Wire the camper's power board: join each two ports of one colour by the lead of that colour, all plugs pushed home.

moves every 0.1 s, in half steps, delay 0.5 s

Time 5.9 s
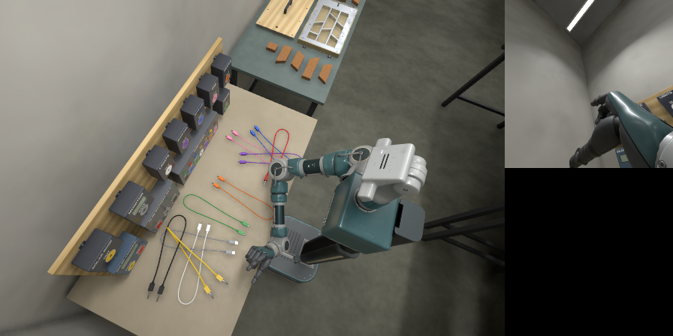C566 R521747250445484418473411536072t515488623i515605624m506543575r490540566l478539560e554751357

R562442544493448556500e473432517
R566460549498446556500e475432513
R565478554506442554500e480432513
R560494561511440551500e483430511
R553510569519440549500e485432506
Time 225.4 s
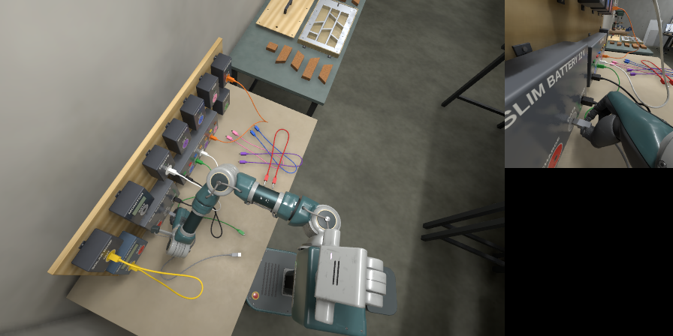C566 R438785313452583527542495591001t516536624i516558625m507545563r490543556l478542551e493699324

R495498497502502501500t504538480i508462477
R489498496502504501500t505541477i509459474
R487500495500504502500t506542476i509458473
R485500495500502502500t506541476i510458472
R483498496t506539477i510456471
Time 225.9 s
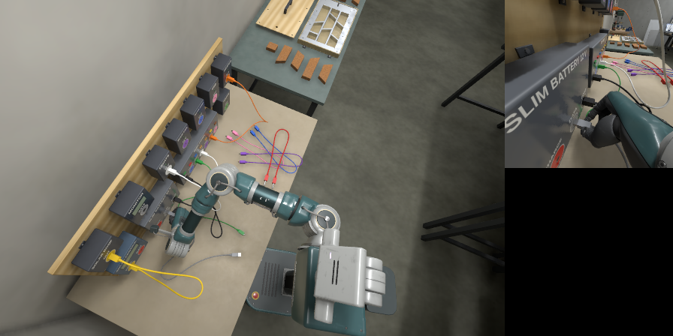C566 R437785313451583527542495591000t515536624i516558625m507545563r490543556l478542551e493699324

R483498496500500502500
Rt507535480i511452470
R487498497
Rt507532481i511450469
hold
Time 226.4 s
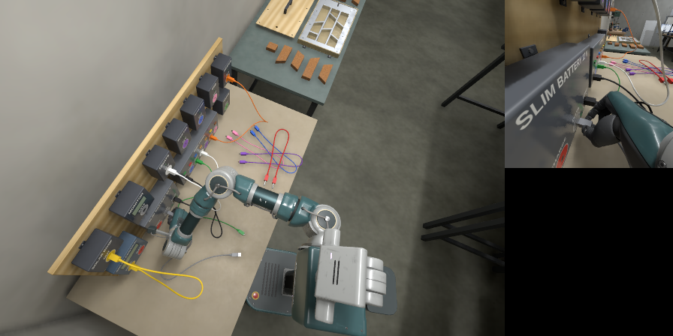C566 R435785313452583530545494589000t514540623i515562626m507545563r490543556l478542551e492700322

R487498497
R483498496
R476498493
R472500492t509530483i512449468
R471498490t509532480i511450472
hold
R478498495
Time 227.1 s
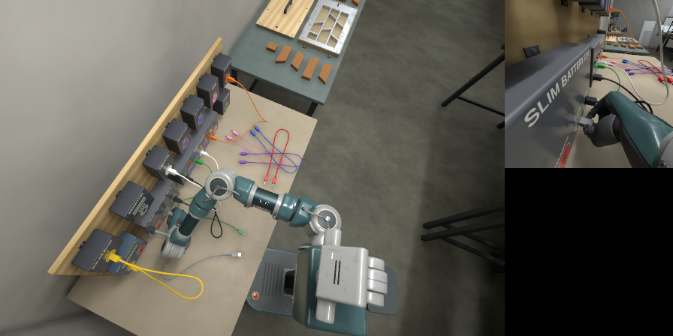C566 R434785313452583530546494589000t513542622i515564626m507545563r490543556l478542551e492701321

hold
hold
R481498496t512529481i513442467
R476500495t512530478i514440464
R474500494t512530478i514439463
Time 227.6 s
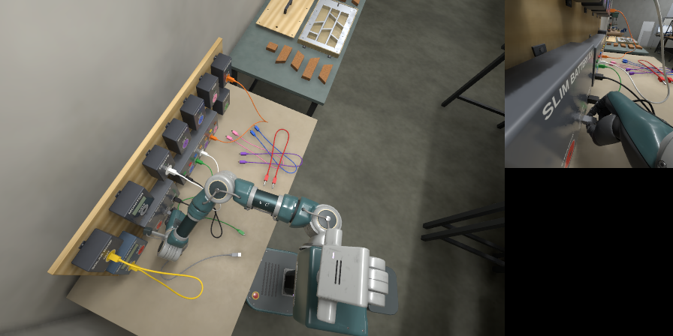C566 R432785312453583531547494588000t509549619i514571627m507545563r490543556l478542551e491702318

R476498493
R478498495
Rt512525481
hold
hold
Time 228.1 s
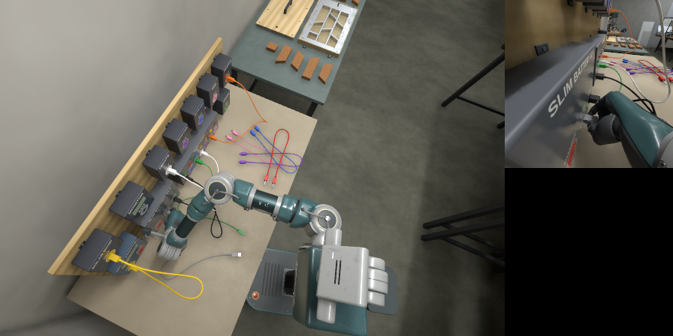C566 R431785312453583531547494588000t509552618i514574626m507545563r490543556l478542551e491702318

R498498499t506513492i506462490
R508500500t499500500i500499500
R508500500t499500500i500502500
R505498497t500501499i500504500
R511486493t500500499i500502500
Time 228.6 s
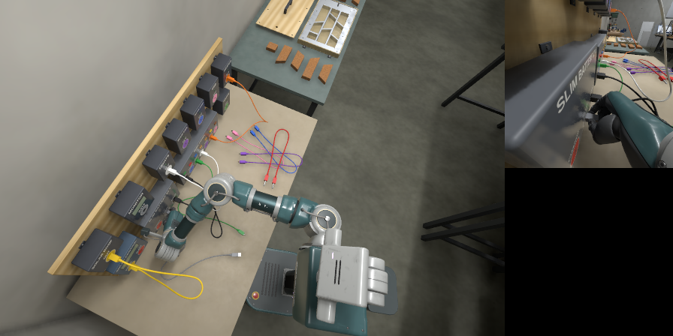C566 R430786311453583531547494588000t509555616i513577626m506546563r490543556l478542551e491703317

R519472492498502502500t500499499
R536454488498518502500m500501500
R550448486498534500500t501495502i500499500m500500502r500499501l500499501
R556456485498552500500t503483506i501496499m500499505r500499502l501497503
R558470486500566500500t504479507i501494499m500498507r500498506l500499504e491500479
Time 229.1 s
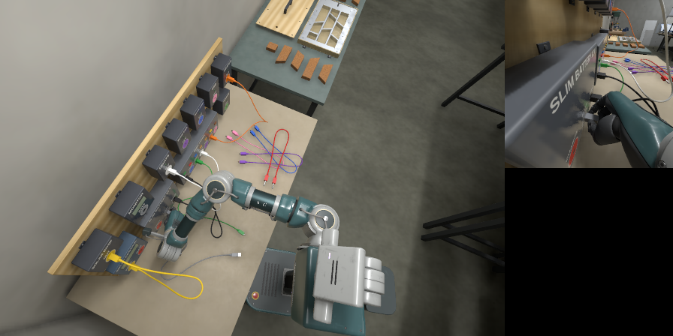C566 R431786311452582530545494589000t509553617i513579626m506545563r490543556l478542551e491701319

R557482487500570500500t504482505i501493499m500499507r500499504l501498504e487496472
R555486487500570500500t503489503i501494500m500500506r500499507l501499505e491492478
R556488485500572500500t502494501i501494500m500500502r500499505e492500483
R555492479500572502500t501497501m500500502l500500503e495498489
R555496471502572501500r500500502e499508496
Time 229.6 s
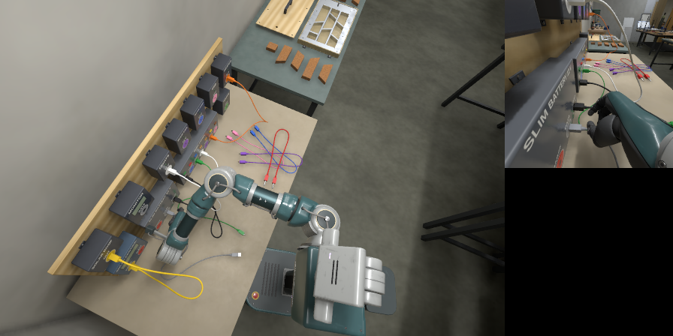C566 R439776310456582537560496580000t509550617i513579626m506545564r490543556l478542551e492697321

R555500465502570501500l500500501
R556506456504570499500
R555508452504570499500
R554512449504568499500
R551516447504568499500e513520528
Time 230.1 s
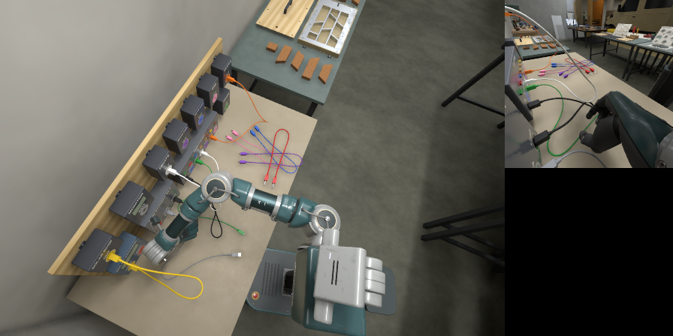C566 R457772306491582557598497521014t515527624i515569625m507544573r490540565l479539558e490695317

R548524450504570499500e516520533
R544530453502570500500e525522546
R543536455500570500500e533532556
R542542460500570500500e541536562
R539542462500566500500
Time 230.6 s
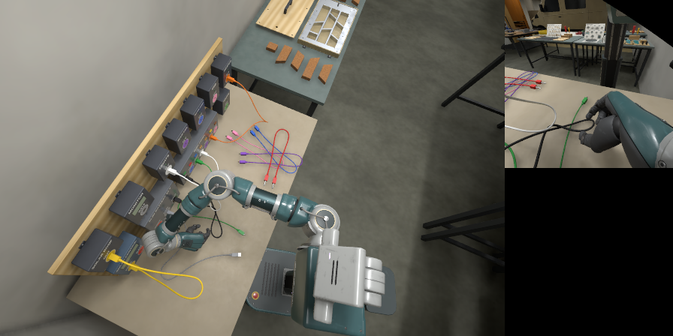C566 R473773295528579554590498457014t515527624i515568625m507543574r490540566l479539559e492701321

R535540463500562502500
R530534468500552502500
R525526476500540502500
R517518484500528502500
R510512489500518502500
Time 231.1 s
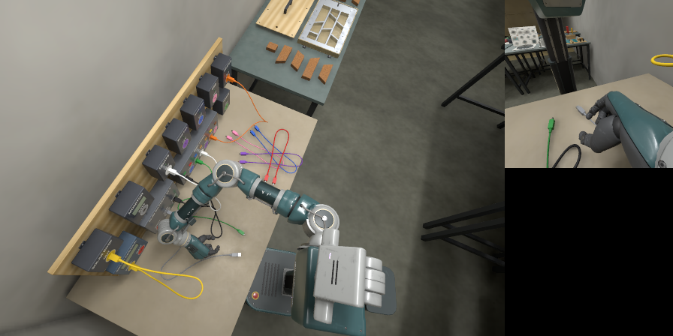C566 R485780283555577532551499414014t515527624i515568625m507543574r490540566l479539559e499707334

hold
R503500497
hold
hold
R512504497
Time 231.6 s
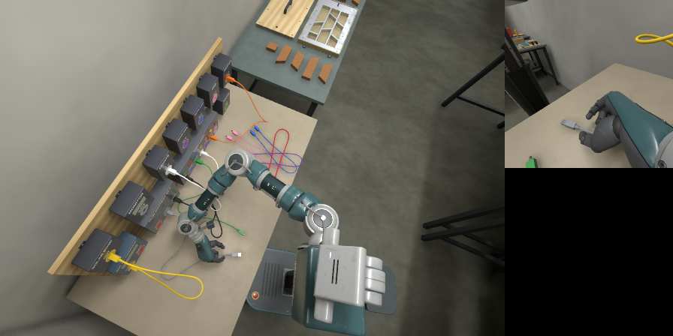C566 R493789274563577503504500400014t515527624i515568625m507543574r490540566l479539559e509711345

R524508498
R538518497
R547526497
R540532497
R528532498
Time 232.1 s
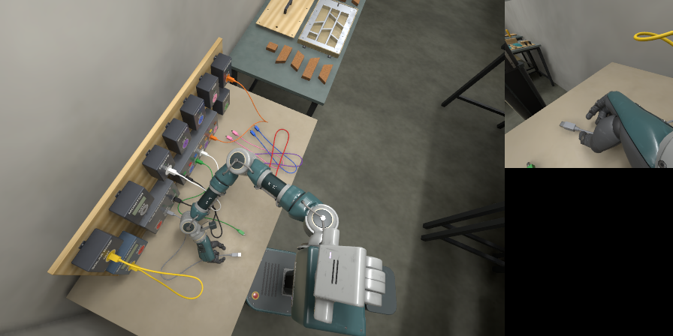C566 R494790273563578501501500400014t515527624i515568625m507543574r490540566l479539559e510712346

R516524498
R508514498
R504506499
hold
Rt500499500
